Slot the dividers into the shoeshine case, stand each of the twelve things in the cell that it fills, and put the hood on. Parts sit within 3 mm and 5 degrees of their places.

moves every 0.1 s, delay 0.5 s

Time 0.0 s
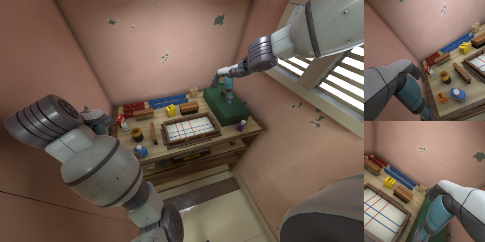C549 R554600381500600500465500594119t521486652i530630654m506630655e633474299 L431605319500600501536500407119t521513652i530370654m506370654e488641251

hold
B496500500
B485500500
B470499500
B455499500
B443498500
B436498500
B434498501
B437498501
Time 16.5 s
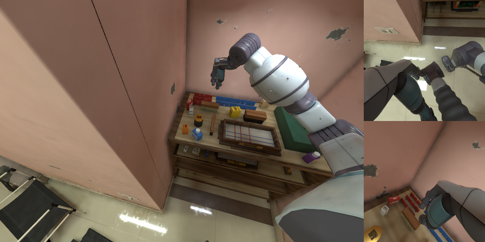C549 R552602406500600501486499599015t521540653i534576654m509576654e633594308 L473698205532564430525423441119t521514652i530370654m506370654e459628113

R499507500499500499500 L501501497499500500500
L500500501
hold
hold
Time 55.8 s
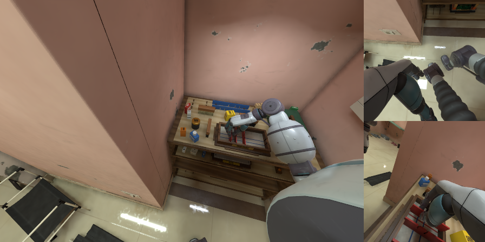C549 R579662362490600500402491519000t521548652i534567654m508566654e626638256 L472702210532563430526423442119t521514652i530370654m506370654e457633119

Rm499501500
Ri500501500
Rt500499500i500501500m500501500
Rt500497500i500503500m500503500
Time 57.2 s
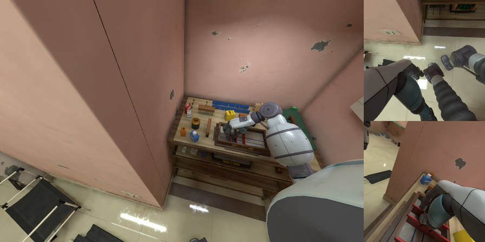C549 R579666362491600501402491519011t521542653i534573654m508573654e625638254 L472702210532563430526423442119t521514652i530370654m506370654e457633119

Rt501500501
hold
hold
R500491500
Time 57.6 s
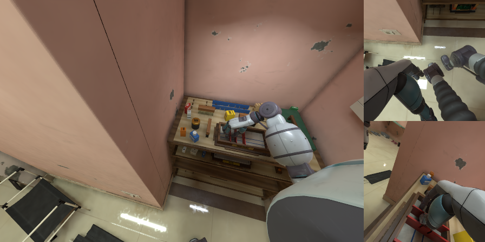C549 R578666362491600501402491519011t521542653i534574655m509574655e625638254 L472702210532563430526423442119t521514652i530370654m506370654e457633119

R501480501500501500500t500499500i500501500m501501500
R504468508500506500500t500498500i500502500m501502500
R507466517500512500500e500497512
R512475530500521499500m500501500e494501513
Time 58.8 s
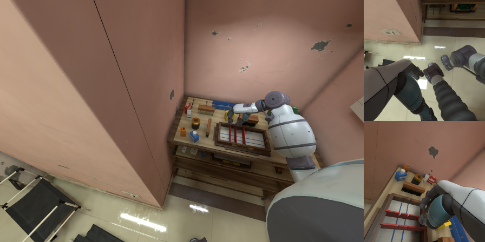C549 R587653382495600503422494563015t521540654i534576655m509576655e622638263 L472702210532563430526423442119t521514652i530370654m506370654e457633119

R519500545499533498500e475501531
R519500545500532498500
R519500545500532499500
R517507541499529499500
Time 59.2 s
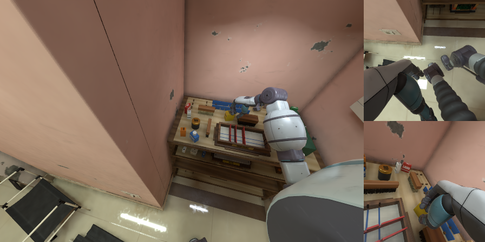C549 R595653400497600502458497591015t521540654i534576655m509576655e615640272 L472702210532564430526423442119t521514652i530370654m506370654e457633119

R515514535499525499500
R509521521500516498500
R503524508
R500517501
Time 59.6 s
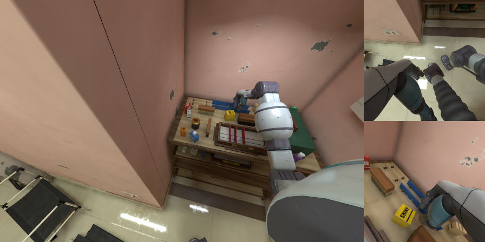C549 R602652415499600501495499600015t521540654i534576655m509576655e607639282 L472702210532564430526423442119t521514652i530370654m506370654e457633119

R500507500
hold
hold
hold
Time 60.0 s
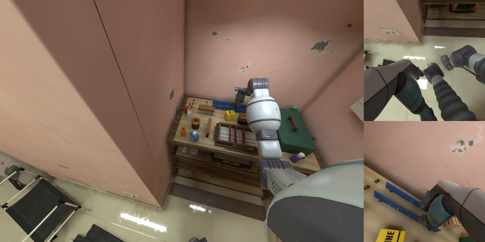C549 R607658427499600499524501597015t521540654i534576655m509576655e599637293 L472702209532563430526423442119t521514652i530370654m506370654e457633119

R500506499
R501512499
R500516499
R500514501t500503500i500498500m500498500
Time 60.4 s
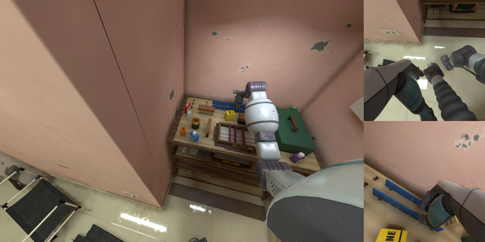C549 R606661427500600500524500597015t521540654i534576655m509576655e598638292 L472702210532564430526423442119t521514652i530370654m506370654e457633119

R500513501t500506500i500495500m500495500
R500512500t500506500i500495500m500495500
Rt500506500i500494500m500495500
Rt500505500i500494500m500495500
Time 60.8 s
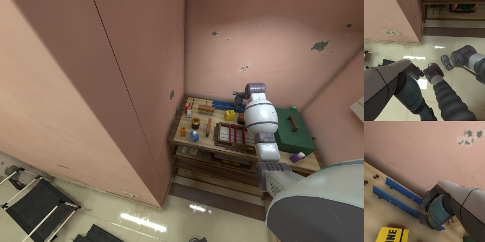C549 R607664427500600500524500597015t521540654i534576655m509576655e598639291 L472702210532563430526423442119t521514652i530370654m506370654e457633119

R500500500t500505500i500494500m500495500
Rt500505498i499497499m500498499
Rt501515494i498494497m499495496
Rt502523490i497491495m499491494
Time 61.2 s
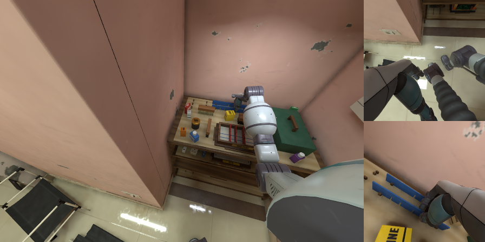C549 R607669427500600500524500597004t522546654i534571655m509571655e597640290 L472702210532563430526423442119t521514652i530370654m506370654e457633119

Rt503525490i497489495m499489494
Rt503523491i497488495
hold
Rm498489495
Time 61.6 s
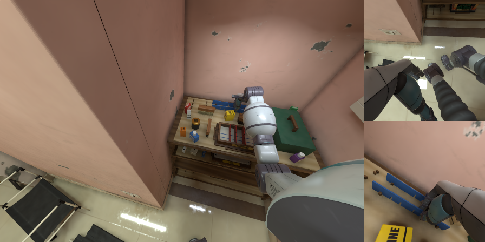C549 R607669427500600500524500597001t521547654i534568655m509568655e597640290 L472702210532563430526423442119t521514652i530370654m506370654e457633119

hold
hold
R500488500
R500476500
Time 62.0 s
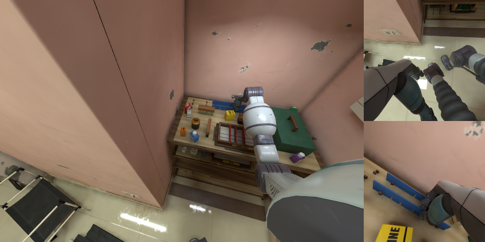C549 R607669427500600500524500597000t521549653i533568654m510568654e597640290 L472702210532563430526423442119t521514652i530370654m506370654e457633119

R500458497
R500453489499500501500
R502458473498500502500
R504473456497500504500
R504488443496499505500
R505495440495499505500
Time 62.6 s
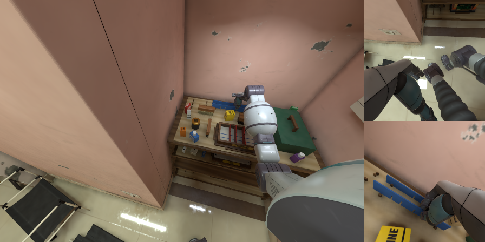C549 R607665427500600500524500597000t521549653i533568654m509568654e597639291 L472702210532563430526423442119t521514652i530370654m506370654e457633119

R505500439495499505500e505516459
R504502439495499505500
R503502438495499505500
R504501439495499505500
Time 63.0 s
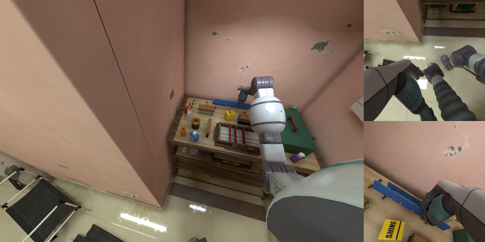C549 R607650417498600499524502597000t521549653i533568654m509568654e601639288 L472702209532563430526423442119t521514652i530370654m506370654e457633119

R505502440495499505500
R504504444495499505500
R503511460
R502518478497500502500
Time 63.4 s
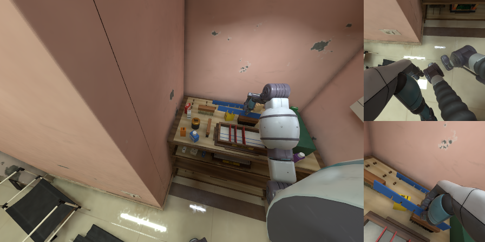C549 R608648390490599493522509597000t521549653i533568654m509568654e604647266 L472702209532563430526423442119t521514652i530370654m506370654e457633119

R501516492
hold
hold
hold
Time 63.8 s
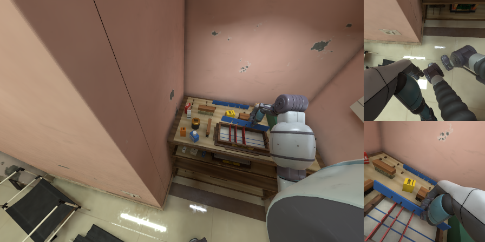C549 R609649370485598489521514597000t521549653i533568654m509568654e605650254 L472702210532563430526423442119t521514652i530370654m506370654e457633119

hold
R499502500
R499504500
R499506500
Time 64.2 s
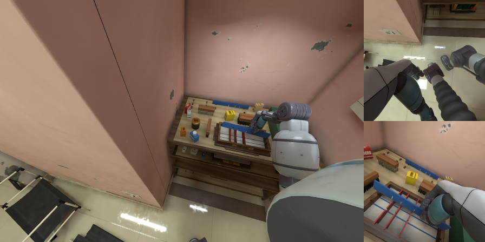C549 R610654364483598487520516597000t521549653i533568654m509568654e604651247 L472702210532563430526423442119t521514652i530370654m506370654e457633119

R500505500
R500504500
hold
R500502502
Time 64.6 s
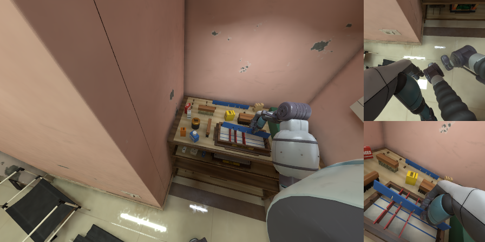C549 R610654364483598487520517596000t521549653i533568654m509568654e603651247 L472702210532563430526423442119t521514652i530370654m506370654e457633119

R501501503
R501501502503500500500
R500500500506501499500
R499502495510501498500
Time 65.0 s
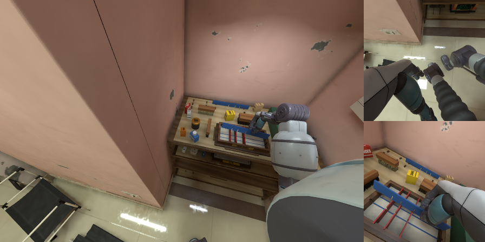C549 R610656364483598487520517596000t521549653i533568654m509568654e603652247 L472702210532563430526423442119t521514652i530370654m506370654e457633119

R499501492512502497500
R500502492510501497500
R500502496505501497500
R499504499501500497500
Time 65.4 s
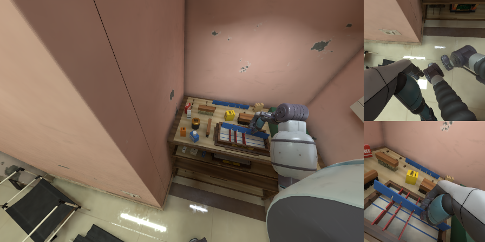C549 R610656365483598488520516597000t521549653i533568654m509568654e603652246 L472702210532563430526423442119t521514652i530370654m506370654e457633119

R499504501500500496500
R498504500499500496500
R498503500499500496500
R498503500498500496500
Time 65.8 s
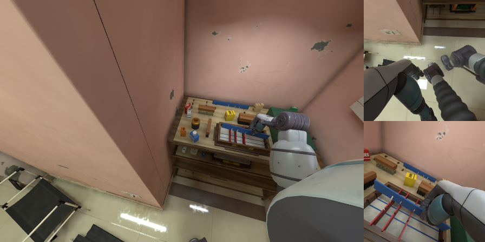C549 R610657363487599502523501597000t521549653i533568654m509568654e598654237 L472702210532563430526423442119t521514652i530370654m506370654e457633119

R498502501497500497500
hold
hold
R500500500
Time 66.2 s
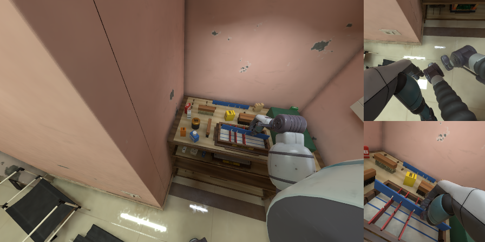C549 R609658363492600502523500597000t521549653i533568654m509568654e597654235 L472702210532563430526423442119t521514652i530370654m506370654e457633119

hold
hold
R500501501499500499500e498501502
R499502501
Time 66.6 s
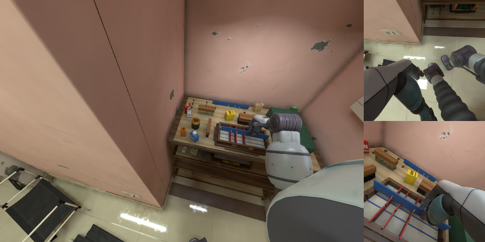C549 R609659363496600499523502597000t521549653i533568654m509568654e598654236 L472702209532563430526423442119t521514652i530370654m506370654e457633119

R499502501499500498500
hold
R500501500
R500501500500501500500
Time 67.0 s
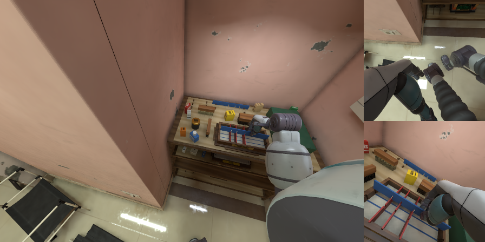C549 R609659363496600499523502597000t521549653i533568654m509568654e598654236 L472702210532563430526423442119t521514652i530370654m506370654e457633119

R500501501
R500500501501501499500
R500500499503501498500
R499500497505500498500t502522491
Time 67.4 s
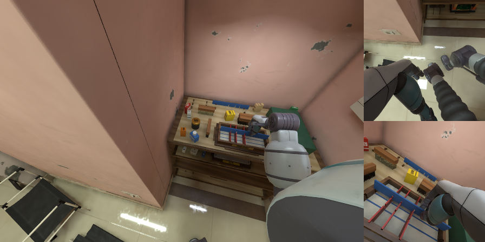C549 R609660363498600498523502597000t521549653i533568654m509568654e598654237 L472702210532563430526423442119t521514652i530370654m506370654e457633119

R499501497505499498500
R499502497505499498500
hold
hold
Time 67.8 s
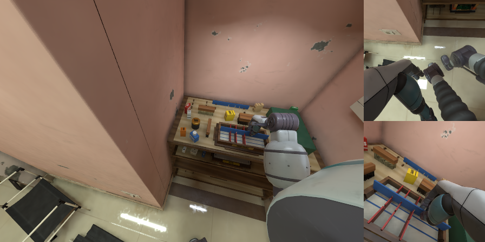C549 R609660364498600498524502597000t521549653i533568654m509568654e597654237 L472702210532563430526423442119t521514652i530370654m506370654e457633119

hold
hold
R500501501500500499500
R500502501501500498500
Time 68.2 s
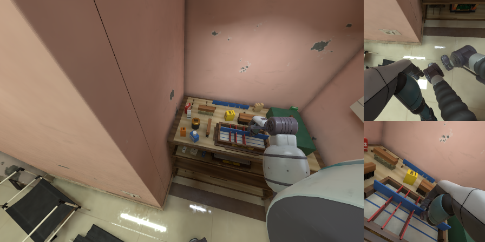C549 R609660363501600505523495597000t521549653i533568654m509568654e596655232 L472702210532563430526423442119t521514652i530370654m506370654e457633119

R500502501
R501502499
R500502498
R498502497
R499502498
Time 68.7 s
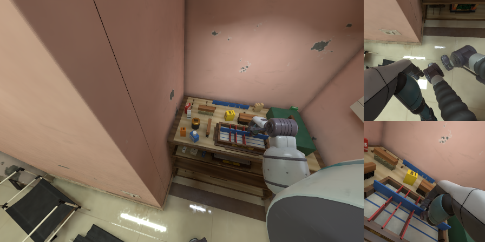C549 R609661363502600506523494597000t521549653i533568654m509568654e595655231 L472702210532563430526423442119t521514652i530370654m506370654e457633119

R501501500
R501502503
R500502505
R500502503
